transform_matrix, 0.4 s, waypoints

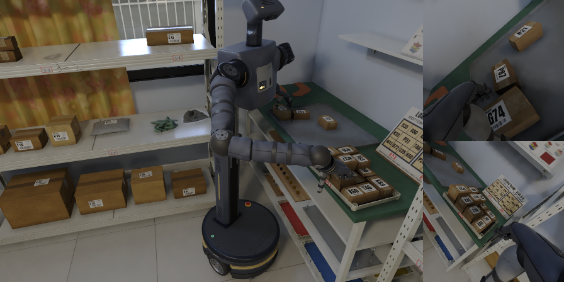R 559 -195 246, 3 13 -99, 23 96 14, 96, tips 15 -12 123, 21 106 124, 4 106 125, -13 107 122, -28 104 102. L -99 606 78, 0 0 -100, -58 -82 0, 85, tips 15 3 124, 21 -96 125, 4 -97 125, -13 -97 122, -28 -97 106. Base. Camera 807 -1077 940, -60 61 -52, 73 68 -4
right matrix: -0.973 0.228 0.030 0.559 0.230 0.964 0.134 -0.195 0.002 0.137 -0.991 0.246; gripper: 0.096; thumb: 0.015 -0.012 0.123; index: 0.021 0.106 0.124; middle: 0.004 0.106 0.125; ring: -0.013 0.107 0.122; little: -0.028 0.104 0.102
left matrix: 0.817 -0.577 -0.001 -0.099 -0.577 -0.817 -0.002 0.606 0.001 0.002 -1.000 0.078; gripper: 0.085; thumb: 0.015 0.003 0.124; index: 0.021 -0.096 0.125; middle: 0.004 -0.097 0.125; ring: -0.013 -0.097 0.122; little: -0.028 -0.097 0.106
base: 0.000 0.000 0.000

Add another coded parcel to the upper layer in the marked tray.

right matrix: -0.973 0.228 0.029 0.559 0.230 0.964 0.134 -0.195 0.002 0.137 -0.991 0.246
left matrix: 0.817 -0.577 -0.003 -0.099 -0.577 -0.817 -0.002 0.605 -0.001 0.003 -1.000 0.057; gripper: 0.084; little: -0.027 -0.098 0.106
